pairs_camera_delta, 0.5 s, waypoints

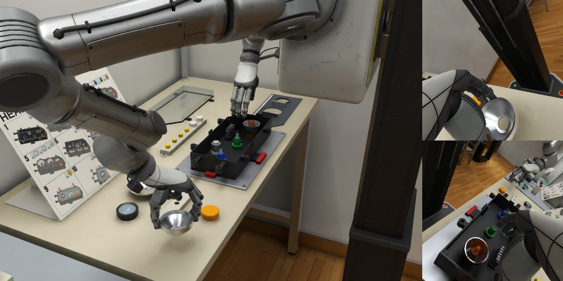R 123 -108 1474, 1 89 46, -33 44 -83, 104, tips 7 -26 125, 25 131 123, 7 128 125, -11 128 122. L -79 177 1002, 1 88 47, -90 21 -39, 68, tips 12 -9 134, 26 -93 135, 7 -93 135, -11 -47 60. Base. Camera 694, -1 -88 -47

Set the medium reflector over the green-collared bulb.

R: position x=-28 y=-33 z=+44 rotation rx=+1.0 ry=+31.9 rz=+16.8 thumb thumb_x=+0 thumb_y=+1 thumb_z=+1 index index_x=+0 index_y=-7 index_z=+6 middle middle_x=+0 middle_y=-5 middle_z=+4 ring ring_x=+0 ring_y=-4 ring_z=+3 | L: position x=+39 y=-98 z=+68 rotation rx=-0.3 ry=+0.0 rz=+0.0 grip=-15 thumb thumb_x=-1 thumb_y=-12 thumb_z=-1 index index_x=-1 index_y=+6 index_z=+0 middle middle_x=+0 middle_y=+7 middle_z=-1 ring ring_x=+0 ring_y=+0 ring_z=+0 | base forward=+0 left=+0 turn_left=+0.0
